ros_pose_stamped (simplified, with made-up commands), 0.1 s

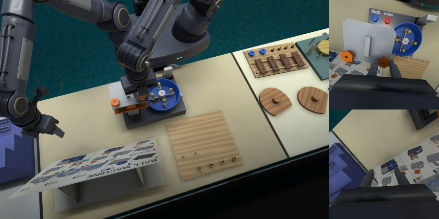R 455 -501 226, 0 0 -100, 47 88 0, 60. L 404 -168 229, 0 0 -100, -9 100 0, 31. Base. Camera 781 -185 913, -40 11 -91, 27 96 0
right_pose: {position: {x: 0.4549, y: -0.5013, z: 0.2257}, orientation: {x: -0.243, y: -0.970, z: 0.000, w: 0.000}}
right_gripper: {position: 0.0601}
left_pose: {position: {x: 0.4038, y: -0.1684, z: 0.2293}, orientation: {x: -0.044, y: 0.999, z: -0.001, w: 0.002}}
left_gripper: {position: 0.0307}
base: {forward: 0.0000, left: 0.0000, turn_left: 0.000}

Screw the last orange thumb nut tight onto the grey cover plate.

right_pose: {position: {x: 0.4546, y: -0.5014, z: 0.2259}, orientation: {x: -0.243, y: -0.970, z: 0.000, w: 0.000}}
left_pose: {position: {x: 0.4020, y: -0.1682, z: 0.2285}, orientation: {x: 0.229, y: 0.973, z: -0.001, w: 0.001}}
left_gripper: {position: 0.0277}
base: {forward: -0.0001, left: 0.0000, turn_left: 0.000}
